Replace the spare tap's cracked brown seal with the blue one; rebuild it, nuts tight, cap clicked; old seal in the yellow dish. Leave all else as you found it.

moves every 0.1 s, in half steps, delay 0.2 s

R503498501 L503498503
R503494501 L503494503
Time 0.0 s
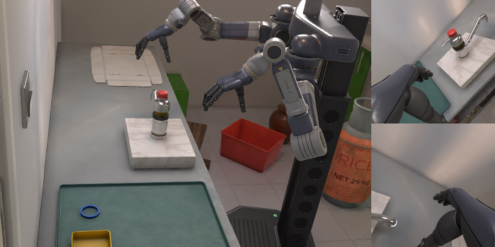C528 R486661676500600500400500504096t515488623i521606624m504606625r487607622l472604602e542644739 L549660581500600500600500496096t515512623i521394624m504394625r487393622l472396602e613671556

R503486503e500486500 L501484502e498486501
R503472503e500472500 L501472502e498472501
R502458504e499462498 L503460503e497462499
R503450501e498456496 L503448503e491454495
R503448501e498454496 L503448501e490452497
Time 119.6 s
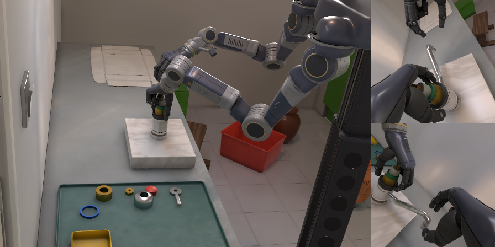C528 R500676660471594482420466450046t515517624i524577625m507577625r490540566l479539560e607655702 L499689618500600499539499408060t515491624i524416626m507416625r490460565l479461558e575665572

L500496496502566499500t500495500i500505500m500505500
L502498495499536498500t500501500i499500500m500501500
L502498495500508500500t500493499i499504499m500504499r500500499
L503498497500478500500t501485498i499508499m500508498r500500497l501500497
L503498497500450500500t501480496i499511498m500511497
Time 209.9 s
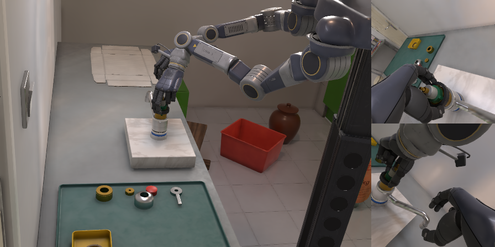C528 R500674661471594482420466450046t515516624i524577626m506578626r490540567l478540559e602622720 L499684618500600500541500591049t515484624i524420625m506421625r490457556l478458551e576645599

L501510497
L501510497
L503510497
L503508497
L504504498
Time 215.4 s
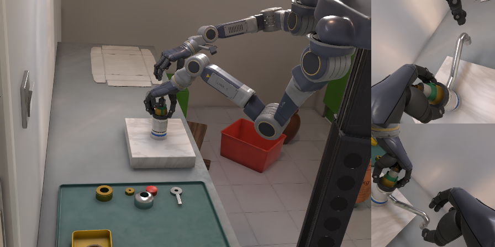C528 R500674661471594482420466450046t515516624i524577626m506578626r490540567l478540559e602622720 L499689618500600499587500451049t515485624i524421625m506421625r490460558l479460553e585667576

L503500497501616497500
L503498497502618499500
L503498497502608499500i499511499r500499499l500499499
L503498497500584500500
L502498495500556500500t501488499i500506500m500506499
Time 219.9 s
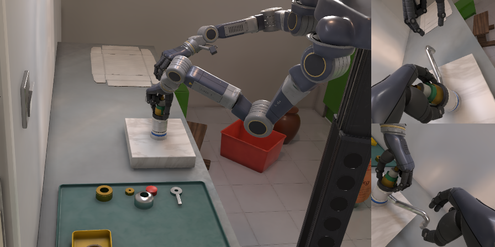C528 R500674661471594482420466450046t515516624i524577626m506578626r490540567l478540559e602622720 L499689618499600499539500408049t514485624i524421625m505421626r490458556l478458551e576664576

L502498495500568500500t500485498i499508499m501508498
L502498495500536500500t500495500i500503500m500503500
L500498496500508500500t500501500i500499500m500499500
L503498497500476500500t500502500i500498500m500498500
L503500497500448500500t500503500i500497500m500497500e542532509
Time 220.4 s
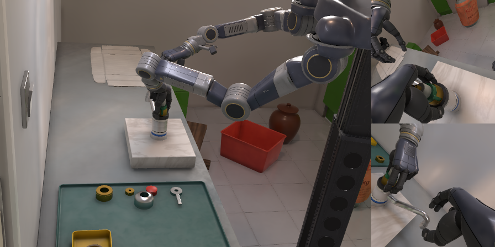C528 R500674661471594482420466450046t515516624i524577626m506578626r490540567l478540559e602622720 L499689618500600500466500406050t514486624i524421626m506420626r490458556l478458551e558652575

L501500497500418500500t500504500i500497500m500497500
L502500499500396500500
L504500498500386500500m500499500r500500503l501502503
L504498498500384500500r500501503l500501503
L504498498498386501500t501500500r500502507l500502505e569522510
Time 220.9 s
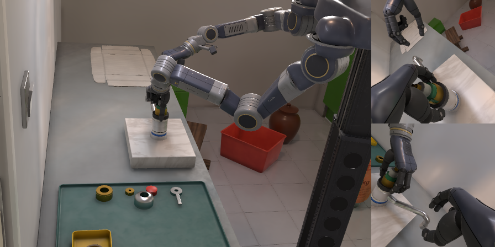C528 R500674660471594482420466450046t515516624i524577626m506578626r490540567l478540559e602622720 L499689617500600500522500403059t514490624i524416626m506416626r490458556l478458551e572662576

L502498499498388501500r500500504l500501503
L502500499500388500500r500500504l500500503
L500500500500388500500l501500502
L501500502498386501500r500500502
L503498501498384501500r500500502l501500501
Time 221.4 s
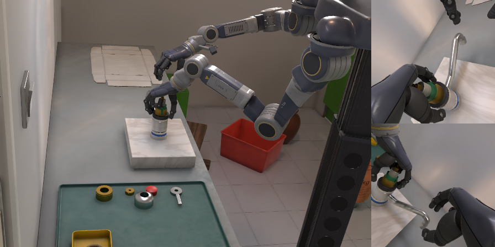C528 R500674661471594482420466450046t515516624i524577626m506578626r490540567l478540559e602622720 L499689617501600500596500472060t515491624i524416626m506416626r490459563l478460557e589667578

L503498501498382501500l500500501
L502498499497384499500t500498500i500502500m501503500r500501502l500501501
L501496497497402499500t500490500i500505500m501505500r500501501
L501494497498426501500t500495500m500505500
L503496497500458500500t500501500i500505500m500506500
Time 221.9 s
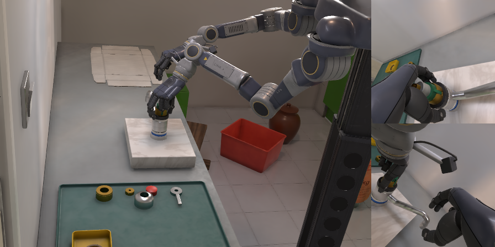C528 R500674661471594482420466450046t515516624i524577626m506578626r490540567l478540559e602622720 L499689618500600501570499571059t515490624i524417626m506417626r490459566l478461559e583654594

Lt502498500i499501500m500502499
L503498497500518500500t502488499i499504499m500505498r500500498l501499498
L504498498500544500500t502479497i499507499m499507498r500500497
L504500498500576500500t501478496i499509499m500509498r500500497l501499497e551558471
L501500497502602499500t500478496i499511499m500510498r500500497
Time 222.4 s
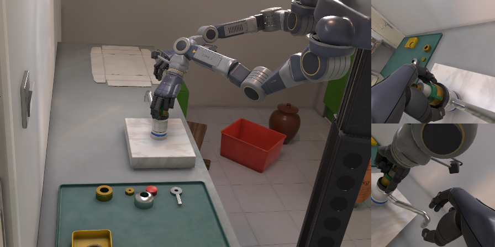C528 R500674660471594482420466450046t515516624i524577626m506578626r490540567l478540559e602622720 L499689618500600500546500589051t515487625i524421626m507421625r490460566l478461559e577647598

L501500497502614499500m500511498r500500497l500500498
L501500497500618500500r500500497l500500498
L501500497500616500500r500500497l500500498
L503500497500614500500
L504500498500612500500t499479496r500499497l500499498
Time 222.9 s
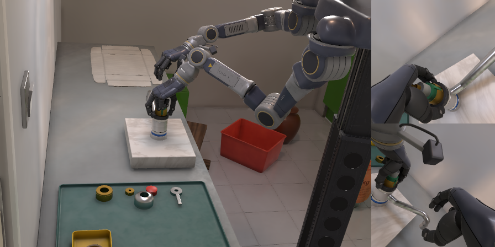C528 R500674660471594482420466450046t515516624i524577626m506578626r490540567l478540559e602622720 L499689618501600500598499518049t516485624i524421625m506421625r490460561l479460555e589664585

L504500498502612499500
L503500497502614499500e444484495
L503500497502616499500r500499499l500499498
L502500499502618499500
L502498499499618498500
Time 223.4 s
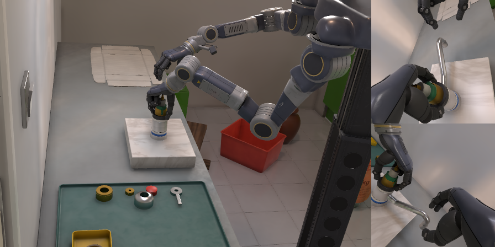C528 R500674660471594482420466450046t515516624i524577626m506578626r490540567l478540559e602622720 L499689617500600500565500424049t515485624i524421626m506421625r490459557l478459552e582666576

L503498497500604500500r500499499
L503498497502580499500t500480497i499510499m500510498
L503498497500548500500t500490499i500505499m500505499
Lt500501500i500499500m500500501r500501501
L503498497500488500500t500502500i500498500m500498500
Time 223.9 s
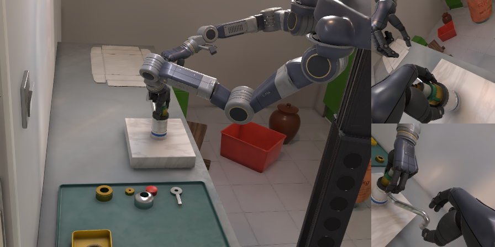C528 R500674661471594482420466450046t515516624i524577626m506578626r490540567l478540559e602622720 L499689618500600500469500405049t514485624i524421626m506421625r490458556l478458550e558652575

L503498497500460500500t500503500i500497500m500497500
L503500497500430500500t500503500i500497500m500497499e558544509
L504500498500404500500t500503500i500497500m500497500
L504500498500388500500
L502498499498384501500r500501502l501501502
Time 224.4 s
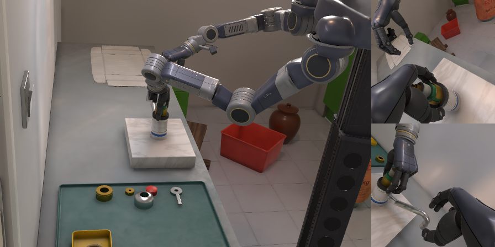C528 R500674660471594482420466450046t515516624i524577626m506578626r490540567l478540559e602622720 L499689617501600500503500400058t514490624i524417626m506417625r490459557l478458551e570660576

L502498499498384501500t501500500r500502503l501502505e576528506
L502498499501386502500r500501506l500501504
L502498499501388502500r500500504l501502503
L500500500498388501500r500500502l500501504
L500500500498388501500r500500502l500501504
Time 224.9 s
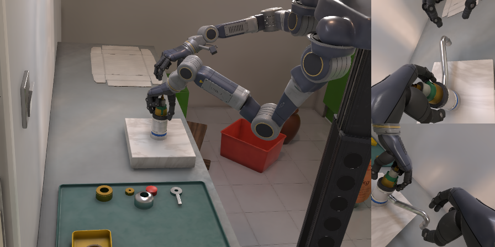C528 R500674661471594482420466450046t515516624i524577626m506578626r490540567l478540559e602622720 L499689617501600500584500446060t514491624i524416625m506416626r490460560l478460555e587668577

L501498502498386501500l500500503
L503498501498382501500r500500502
L502498499497382499500r500500502
L501496497497394499500t500495500i500507500m501505500
L501494497498416501500i500510500
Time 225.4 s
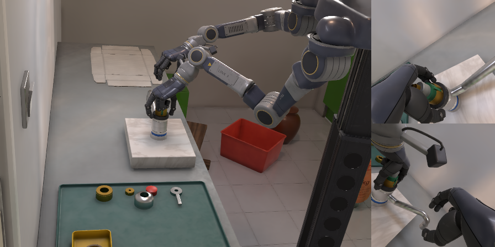C528 R500674661471594482420466450046t515516624i524577626m506578626r490540567l478540559e602622720 L499689618500600501588500547060t515491624i524416625m506416626r491460564l479461559e587660589

L501496497500446500500t500495500i500505500m500506500
L503496497500476500500t501500500i499501500m500501499
Lt502493500i499503500m500504499r500499499
Lt502484498i499507499m500507498r500500497l501500498
Lt502478496i499510498m500509498
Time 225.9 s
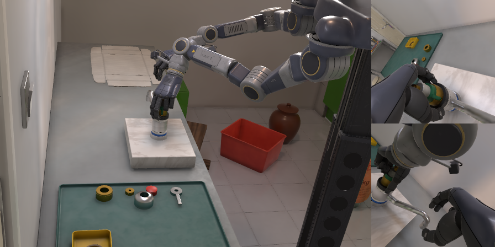C528 R500674660471594482420466450046t515516624i524577626m506578626r490540567l478540559e602622720 L499689618500600500541500591053t514488624i524421626m506420625r491460566l479461559e576645599

L501500497502510499500t502473495i499514498m499512497r500500497l501500497e510502503
L501498497502532499500t502473494i499515498m499513497r500500497
L503500497500562500500t502473494l500500497
L504500498500592500500r499500497
L504500498502610499500l500499498
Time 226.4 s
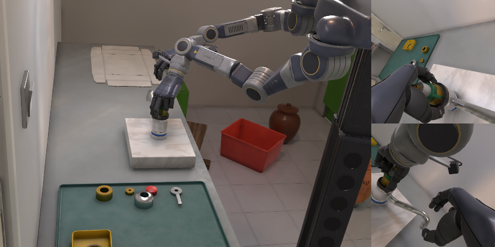C528 R500674661471594482420466450046t515516624i524577626m506578626r490540567l478540559e602622720 L499689618500600500551500586049t515485624i524421626m506422625r491460562l479461556e579647599

L503500497502618499500i498515497r500499497l500499498
L504500498500616500500
L504500498500612500500
L504500498502608499500t500473494r499499499l500499499
L504500498502608499500
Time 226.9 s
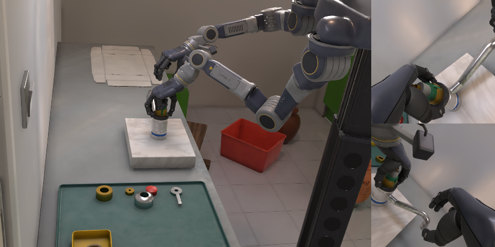C528 R500674660471594482420466450046t515516624i524577626m506578626r490540567l478540559e602622720 L499689618500600499600500496048t516484624i523421625m505422625r491459558l479460553e590666581

L503500497502608499500
L503500497502612499500m501513497r500499499l500499499e436478498
L503500497501616497500
L503500497501618497500
L503500497502614499500
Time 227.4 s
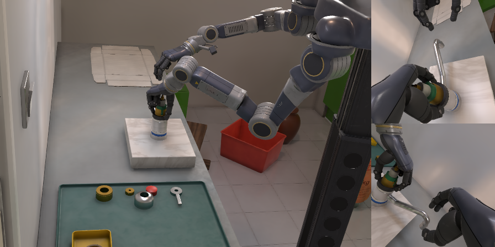C528 R500674661471594482420466450046t515516624i524577626m506578626r490540567l478540559e602622720 L499689618499600500558500418048t515485624i523421625m505421625r490459557l478459552e581666577

L503498497500594500500
L503498497500568500500t501480496i499511499m500509498r500499500
L503498497500536500500t500493500i500504500m500503500
L503498497500506500500t500501500i500499500m500499500r500501500
L503498497500476500500t500502500i500498500m500498500r500501500
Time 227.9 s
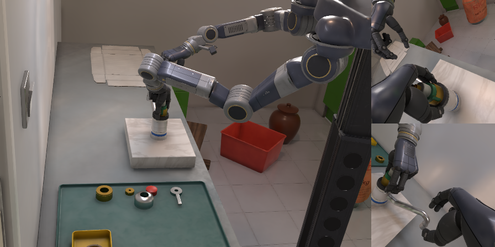C528 R500674661471594482420466450046t515516624i524577626m506578626r490540567l478540559e602622720 L499689618500600500467500406049t514485624i523421625m506421625r490458556l478458551e558652575

L503500497500450500500t500503500i500497500m500497500e542532509
L503500497500418500500t501503500i500496500m500496500
L502500499500394500500t501504500m500496500r500500503l500502504
L502498499500386500500t501502500i500499500m500499500r500501503l500501503
L504498498498384501500r500501507l501502506e584536504
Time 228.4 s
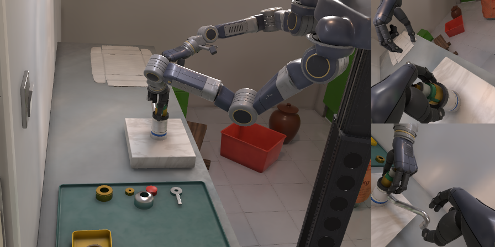C528 R500674660471594482420466450046t515516624i524577626m506578626r490540567l478540559e602622720 L499690617500600500501500400057t514489625i524417625m506417625r490458556l478458551e567658577

L502498499498384501500l501501504
L502498499501388502500r500500504l501501504
L502500499501390502500r500500502
L500500500498388501500r500500502
L500498500497386499500t500499500l500500501
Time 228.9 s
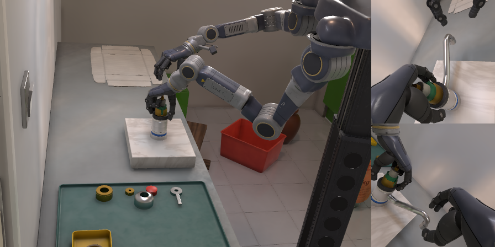C528 R500674661471594482420466450046t515516624i524577626m506578626r490540567l478540559e602622720 L499689617501600500588499453060t514491624i524416625m506416625r490460564l479461558e588667578

L503498501498384501500
L503498501498382501500
L500496500498384501500t500498500i500502500m500503500
L499494498498402501500t500495500i500505500m500505500
L501496497498428501500i500505500m500505500
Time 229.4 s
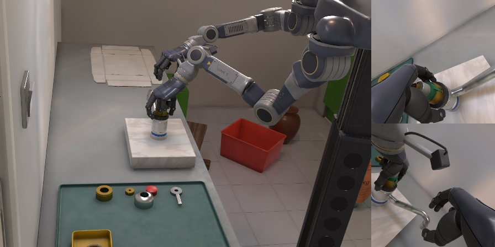C528 R500674661471594482420466450046t515516624i524577626m506578626r490540567l478540559e602622720 L499690618500600501584499555059t515490624i524416625m506416625r490460566l479461560e587658591

L503498497500458500500t500496500i500505500m500505500
Lt501498500i500501500m500502500
L506498498499518498500t502486498i499506499m500506498r500500498l500500498e513508501
L504498498499546498500t502475496i499511499m500511497r500500497l501500497
L504500498502576499500t501471494i499514498m500514496r500500497
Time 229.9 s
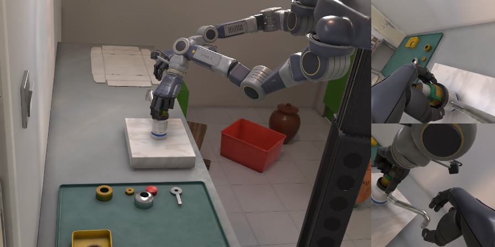C528 R500674660471594482420466450046t515516624i524577626m506578626r490540567l478540559e602622720 L498689618500600500541500591052t514487625i524421626m506420626r490460566l479461560e576645599

L503500497502600499500r500500497l501499497
L503500497500614500500t500471493i498516497m500516496r500500497
L503500497500618500500r500500497l500500498
L503500497503614501500r500500497l500500498
L503500497503610501500
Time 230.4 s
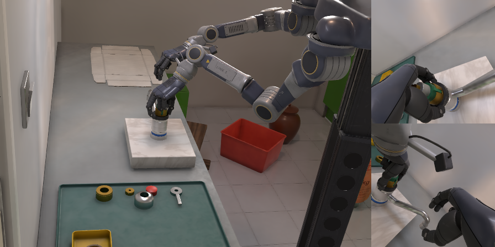C528 R500674661471594482420466450046t515516624i524577626m506578626r490540567l478540559e602622720 L499689618501600500592499539048t517484624i524421625m506421625r490460561l479460555e588660589

L503500497502608499500t499471493r500499498l500499498
L503500497500606500500e463498483
L503500497502608499500
L503500497502614499500r499499499l500499499
L500500496502618499500
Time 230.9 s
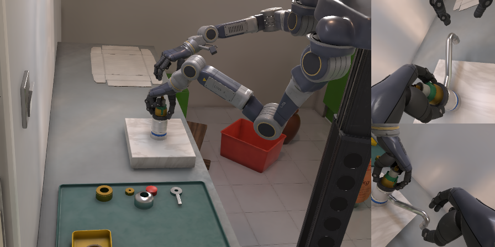C528 R500674661471594482420466450046t515516624i524577626m506578626r490540567l478540559e602622720 L499689618500600499581500442048t516484624i524421625m506421625r490459558l479460552e586667578

L500498496501618497500
L500498496501606497500r500499499l500499499e406438502
L500498496502584499500
L500498496502556499500t500484497i499509499m500509498
L500498496500526500500t500498500i500501500m500501500r500501501l500501501
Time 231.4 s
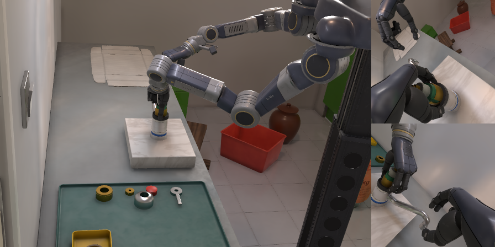C528 R500674661471594482420466450046t515516624i524577626m506578626r490540567l478540559e602622720 L499690618500600499490499400048t515485624i524421625m506421625r490458557l478458551e565656577

L501498497499496498500t500501500i500499500m500499500
L503498497499466498500t499502500i500498500m500497500
L503498497500436500500t499503500i500497500m500497500
L503500497500408500500t500506500i500495500m500496500r500500502l501500501
L504500498500390500500t500504500m500498500r500502503e589552507
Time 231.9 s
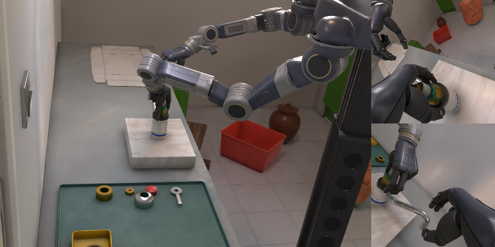C528 R500674661471594482420466450046t515516624i524577626m506578626r490540567l478540559e602622720 L499690618500600500476500403053t515487625i524419625m506419625r490459557l478459552e561654576

L504498498500384500500t500501500i500499500r500501506l501502503
L504498498500386500500m500501500l500501503
L502500499500390500500r500501503
L500500500500392500500r500500502l500500502
L500498500498392501500i500501500r500500502e533490534
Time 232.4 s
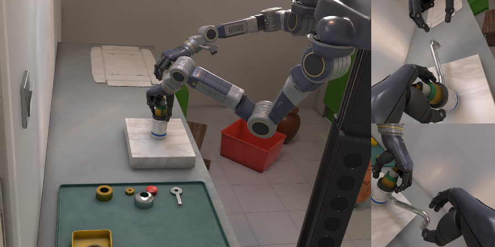C528 R500674661471594482420466450046t515516624i524577626m506578626r490540567l478540559e602622720 L499690617501600500568500426061t515491625i524415625m506416625r490460563l478460555e583666577

L502498499498392501500l500500502
L503498501498390501500r500500502
L503498501498386501500l500500502
L503498501497382499500l501500501
L500498500497386499500t500496500i500504500m500504500l501501501
